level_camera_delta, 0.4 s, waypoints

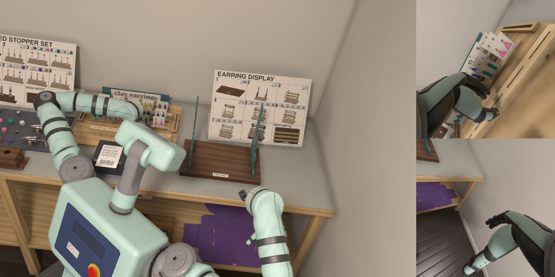R 257 894 614, -25 96 -9, 91 26 32, 81, tips 13 -10 103, 18 89 104, 3 90 105. L -204 1035 1226, -21 98 4, -6 3 -100, 30, tips 13 -18 104, 18 -60 105, 3 -60 106. Base. Camera 1089, 7 65 76, 99 -11 0

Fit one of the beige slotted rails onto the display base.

R500500500 L500522500500500500499t500500500m500500500 B500500500
